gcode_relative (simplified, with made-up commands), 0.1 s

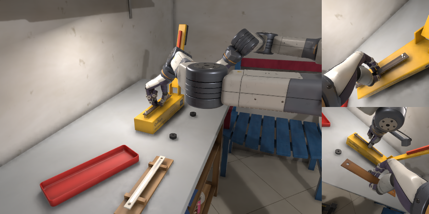R 500 -53 134, 0 0 -100, 100 3 0, 23, tips 15 26 124, 24 63 125, 6 63 125, -9 40 59, -20 39 54. L 702 27 80, 0 0 -100, -100 -4 0, 13, tips 15 -31 124, 24 -58 126, 6 -58 125, -9 -40 61, -21 -40 55. Base. Camera 225 806 475, 46 -78 -41, -87 -50 -3

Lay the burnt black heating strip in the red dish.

T1 G91 G1 X0.0 Y0.0 Z0.0 A0.0 B0.0 C0.0 S8.0
T2 G91 G1 X0.1 Y0.0 Z3.0 A0.0 B0.0 C0.0 S0.3
T2 M100 (little) -0.4 0.2 -1.4
